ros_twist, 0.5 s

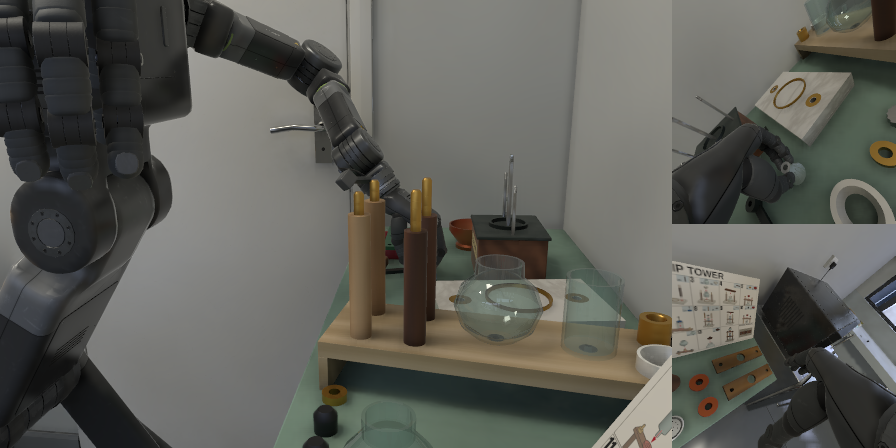R 287 -501 348, 0 0 -100, 50 -87 0, 96, tips 15 -12 123, 21 106 124, 4 106 125, -13 107 122, -28 104 102. L 428 187 39, 5 -2 -100, -97 25 -5, 8, tips 15 -35 123, 24 -59 125, 5 -58 124, -10 -41 57, -22 -41 52. Base. Camera 440 -759 377, -15 95 -26, 99 15 -3

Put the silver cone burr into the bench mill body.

right_twist: {linear: {x: 0.000, y: 0.001, z: 0.000}, angular: {x: 0.00, y: 0.00, z: 0.00}}
right_gripper: {position: 0.096}
right_thumb: {thumb_x: 0.000, thumb_y: 0.000, thumb_z: 0.000}
right_index: {index_x: 0.000, index_y: 0.000, index_z: 0.000}
right_middle: {middle_x: 0.000, middle_y: 0.000, middle_z: 0.000}
right_ring: {ring_x: 0.000, ring_y: 0.000, ring_z: 0.000}
right_little: {little_x: 0.000, little_y: 0.000, little_z: 0.000}
left_twist: {linear: {x: 0.037, y: 0.023, z: 0.163}, angular: {x: 0.00, y: 0.00, z: 0.17}}
left_gripper: {position: 0.000}
left_thumb: {thumb_x: 0.000, thumb_y: 0.000, thumb_z: 0.000}
left_index: {index_x: 0.000, index_y: 0.000, index_z: 0.000}
left_middle: {middle_x: 0.002, middle_y: -0.001, middle_z: 0.001}
left_ring: {ring_x: -0.001, ring_y: -0.005, ring_z: -0.004}
left_little: {little_x: 0.000, little_y: 0.000, little_z: 0.000}
cmd_vel: {linear: {x: 0.000, y: 0.000}, angular: {z: 0.000}}
